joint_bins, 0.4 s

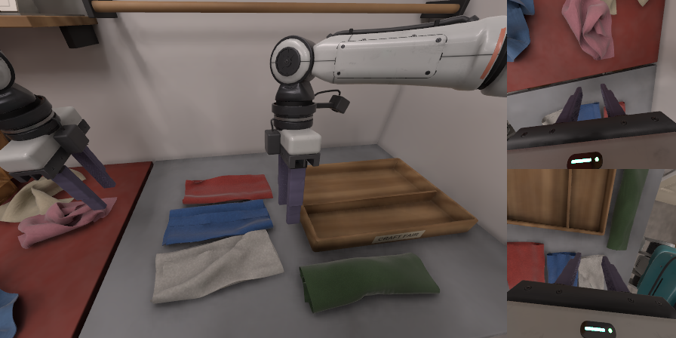R joints 117 17 -109 83 126 -91 -37, 434 -70 107, -20 -3 -98, -97 -13 20, 51. L joints 106 65 -88 107 96 -95 -41, 465 319 116, 18 -4 -98, 98 13 17, 46. Torso joints 209. Base. Camera 157 0 412, 80 0 -60, 0 -100 0

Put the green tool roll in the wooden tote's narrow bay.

141 159 123 169 120 140 135 120 128 128 128 128 128 128 128 91 129 128 128 128
